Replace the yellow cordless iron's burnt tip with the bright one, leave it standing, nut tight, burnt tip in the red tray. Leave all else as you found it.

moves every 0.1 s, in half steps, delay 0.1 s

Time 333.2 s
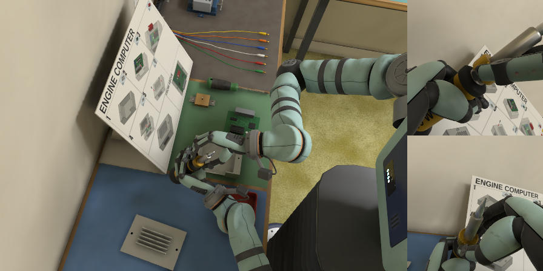C559 R510684343437574475431462562020t513522605i518555605m503554605e573685408 L502693354483479596597514520000t512459600i517466602m503463602e559704250

Rt501499500i500502500m500503500
R503498500500502500500t501498500i500502500m500503500
Rt501494500i500505500m500506500
Rt500494500i500506500m500506500
R503498498m500505500
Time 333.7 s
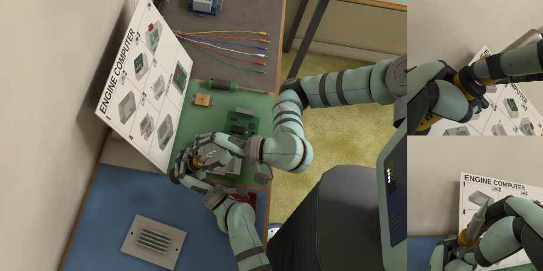C559 R510684343435572478437464569030t513518605i518560605m503560605e575694399 L502693354483480596597514520000t512459600i517466602m503463602e559704250

hold
R502498499503498500500
R500496500512480496500
R497496500522460493500
R498496501528442491500e483396602
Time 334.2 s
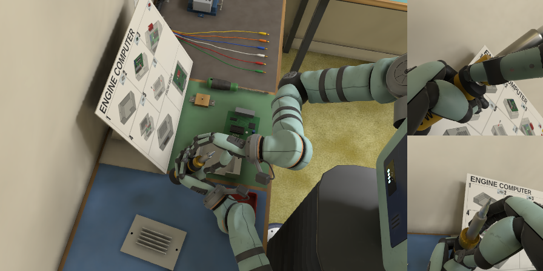C559 R509684342438575476430461560036t513514605i518564605m503564605e575691402 L502693354483479596597514520000t512459600i517466602m503463602e559704250

R500494503533428491500
R500494503534422489500
R498494501534422489500
R497492500532424489500
R498492497530428490500
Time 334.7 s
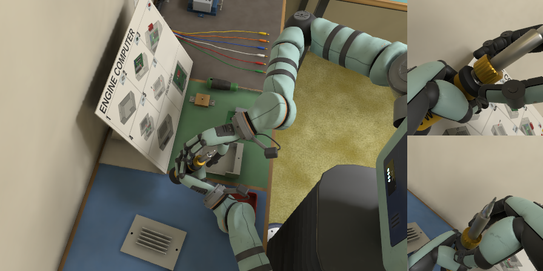C559 R509685343466589470409461489036t513514605i518564605m503564605e574661426 L502693354483480596597514520000t512459600i517466602m503463602e559704250

R498492497527436493500
R499492498524444492500
R499492498521450492500
R498494497520454493500
R498494497521454495500
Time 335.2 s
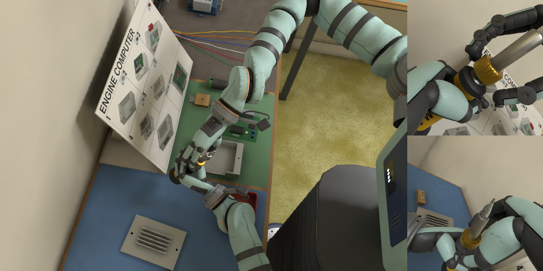C559 R509685343488597479428477435036t513514605i518564605m503564605e571637429 L502693354483480596597514520000t512459600i517466602m503463602e560704250

R499494496524450495500
R501496494528436491500
R501496492536420488500t500502500i500498500m500498501
R503496490540408487500t500505499i500497499m500499500
R504498489542402486500t500502500i500498500m500499500
